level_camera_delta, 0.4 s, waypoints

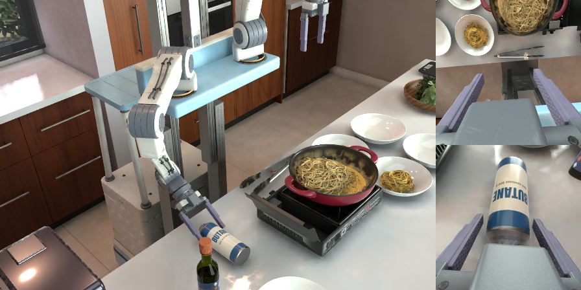R -67 1040 1068, 57 59 -57, -71 0 -70, 80. L 278 542 1396, 0 100 0, -71 0 -70, 80. Camera 1081, -2 55 83, 100 4 0

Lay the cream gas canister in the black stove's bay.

R500492501500500500475 L500500500
